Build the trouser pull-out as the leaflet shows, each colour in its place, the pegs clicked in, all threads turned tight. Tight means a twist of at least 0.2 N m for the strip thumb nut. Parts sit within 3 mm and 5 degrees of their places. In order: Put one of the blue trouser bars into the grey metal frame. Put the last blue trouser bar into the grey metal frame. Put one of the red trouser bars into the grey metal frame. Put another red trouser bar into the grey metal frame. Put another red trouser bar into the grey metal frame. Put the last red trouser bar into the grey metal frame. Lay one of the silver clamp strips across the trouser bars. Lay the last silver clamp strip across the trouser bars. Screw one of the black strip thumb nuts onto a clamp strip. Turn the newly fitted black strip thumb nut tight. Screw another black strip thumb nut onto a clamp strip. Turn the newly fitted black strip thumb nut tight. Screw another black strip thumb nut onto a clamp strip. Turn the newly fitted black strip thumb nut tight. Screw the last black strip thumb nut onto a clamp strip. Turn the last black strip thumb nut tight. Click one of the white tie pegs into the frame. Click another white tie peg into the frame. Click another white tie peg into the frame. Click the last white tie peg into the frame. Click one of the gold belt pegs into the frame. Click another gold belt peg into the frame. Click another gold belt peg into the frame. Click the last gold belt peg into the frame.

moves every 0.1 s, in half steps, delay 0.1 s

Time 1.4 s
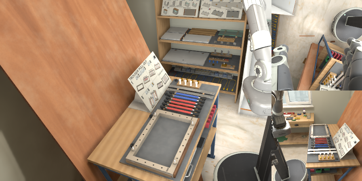C535 R692732698500600500489500401152t500408676i530590678m500590678r470590678e647627618

hold
B500500502
B500500508
B500500517
B500500526
R498500500 B500500533
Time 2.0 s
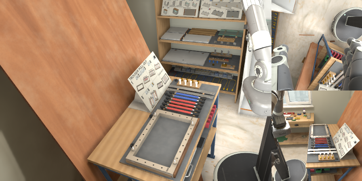C535 R687732699500600500493500400152t500408676i530590678m500590678r470590678e646627617

R498500500 B500500540
R498500500 B500500548
B500500555
B500500560
B500500565
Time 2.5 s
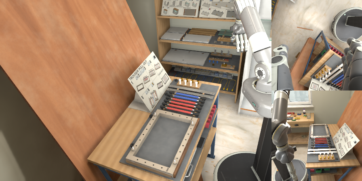C535 R659732700500600500511500401152t500408676i530590678m500590678r470590678e635627612

B500500570
R498500500 B500500574
B500500576
B500500579
R500498498 B500500580
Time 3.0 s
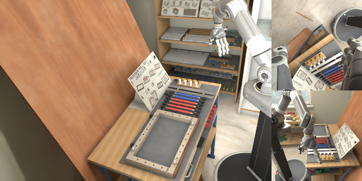C535 R618733691500600500538500408152t500408676i530590678m500590678r470590678e619627601

B500500581
B500500580
B500500579
B500500578
B500500574
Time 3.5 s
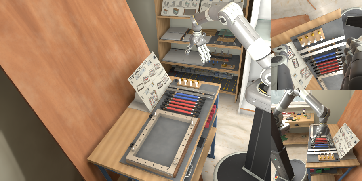C535 R577732669500600500565500424152t500408676i530590678m500590678r470590678e605627583

B500500570
B500500566
R502500502 B500500562
B500500555
B500500548
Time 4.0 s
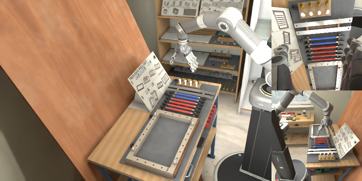C535 R549732642500600500582500443152t500408676i530590678m500590678r470590678e599627565

B500500541
B500500534
B500500526
R502500502 B500500518
B500500510
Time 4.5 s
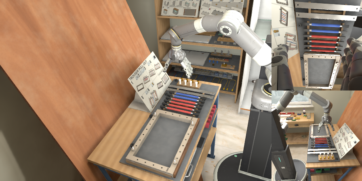C535 R538732625500600500589500454152t500408676i530590678m500590678r470590678e597627555

R502500502 B504500503
B515500500
B530500499
B542500499
B546500498
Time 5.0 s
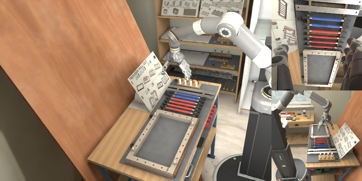C535 R532732614500600500589500455152t500408676i530590678m500590678r470590678e592627544

B542500498
B531500499
B516500500
B504500497
B499500491
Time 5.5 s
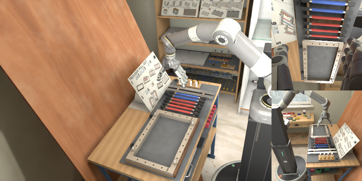C535 R526732601500600500589500455152t500408676i530590678m500590678r470590678e585627531

B499500483
B500500475
R500500500 B500500468
B500500461
B500500454
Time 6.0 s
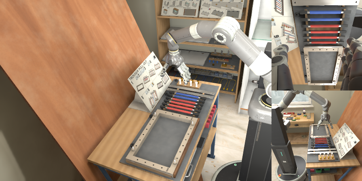C535 R534732613500600500585500447152t500408676i530590678m500590678r470590678e586627537

B500500448
B500500442
R502500500 B500500437
B500500432
R502498500 B500500429
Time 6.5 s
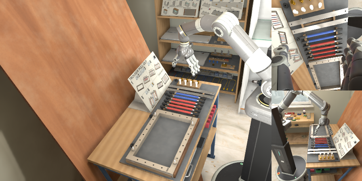C535 R556733638500600500571500430152t500408676i530590678m500590678r470590678e590627551

B500500425
B500500423
B500500420
R500500500 B500500419
B500500418
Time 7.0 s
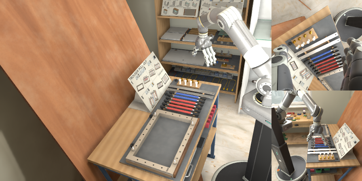C535 R593732663500600500547500412152t500408676i530590678m500590678r470590678e600627570

B500500418
B500500419
B500500420
B500500423
B500500426
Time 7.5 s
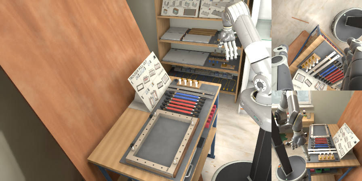C535 R638732676500600500518500402152t500408676i530590678m500590678r470590678e616627585

B500500430
B500500434
B500500439
B500500444
B500500450
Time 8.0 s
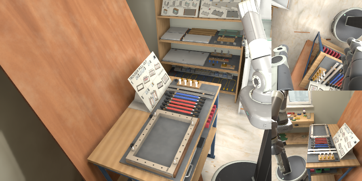C535 R677732676500600500492500400152t500408676i530590678m500590678r470590678e633627594

R498500500 B500500457
B500500464
B500500471
B500500478
R498500500 B500500485
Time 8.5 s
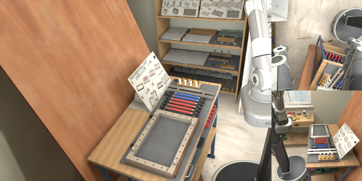C535 R698732671500600500478500402152t500408676i530590678m500590678r470590678e644627597

B500500493
hold
hold
R500478500t500505500i500494500m500494500r500494500 B500500500
R496460498500494500500t500512500i500488500m500488500r500488500
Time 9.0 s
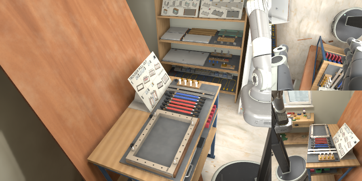C535 R701732670500600500476500403152t500408676i530590678m500590678r470590678e645627597

R473472491498468500500i500489500m500489500r500489500
R449498486498440500500t500510499i500490499m500490499r500490499
R430514482496418500500t500508499i500490499m500490499r500490499
R416516479494402499500t500507500i500489500m500489500r500489500
R412516476494396499500t500506500i500488500m500488500r500488500e490472465
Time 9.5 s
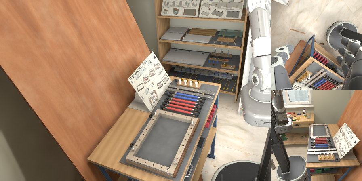C535 R688729667501600498527498404125t500423676i530571678m500571678r470571678e643622591

R412518476496396498500t500507500i500488500m500488500r500488500e492474463
R412518476496396498500t500508500i500488500m500488500r500488500
R410518476496398496500t500509499i500488500m500488500r500488500
R410518476498396496500t500509499i500488500m500488500r500488500
R412518474498396496500t500510500i500488500m500488500r500488500
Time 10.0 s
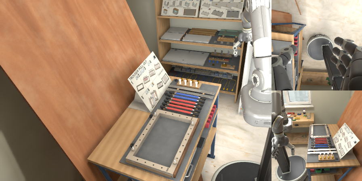C535 R664734661507600498596493473096t500434676i530553678m500553678r470553678e639615581

R412516474498398496500t500510500i500488500m500488500r500488500
R412518474500398496500t500511500i500488500m500488500r500488500
R412518474502396498500t500511500i500488500m500488500r500488500e503486472
R414518475502396498500t500511500i500488500m500488500r500488500e505488474
R416518475502396498500t500512500i500488500m500488500r500488500e502490478
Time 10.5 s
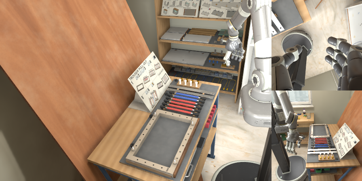C535 R639739654508599508573489567064t500448676i530536678m500536678r470536678e637610572

R412518474504398498500t500512500i500488500m500488500r500488500e502492484
R414518477504398500500t500512500i500495500m500495500r500495500e505494489
R416518477504396500500t500512500i500495500m500495500r500495500e508498497
R416518477504396502500t500512500i500497500m500497500r500497500
R416518477504396502500t500512500
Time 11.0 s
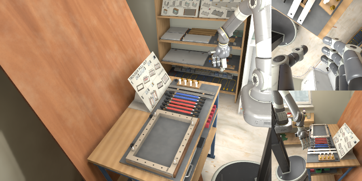C535 R615745647498599515481485597036t500465676i530523678m500523678r470523678e637608568

R416518477504396504500t500503499i500498499m500498499r500498499
R416518479502396504500t500510497i500493498m500493498r500493498
R416518481501396506500t500503500i500499500m500499500r500499500
R414520479501396506500t500509498i500497499m500497499r500497499
R414520481499396506500t500500501i500503501m500503501r500503501e525540567
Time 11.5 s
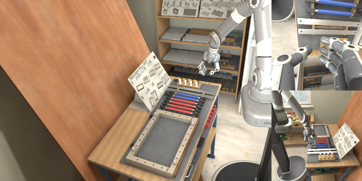C535 R591750640482598507408481535020t500475675i530518677m500518677r470518677e641611575

R414518481499396506500t500503499i500499500m500499500r500499500
R413518482497394506500t500499501i500503501m500503501r500503501
R412520480497396506500
R416530481497402506500
R424542482498412504500
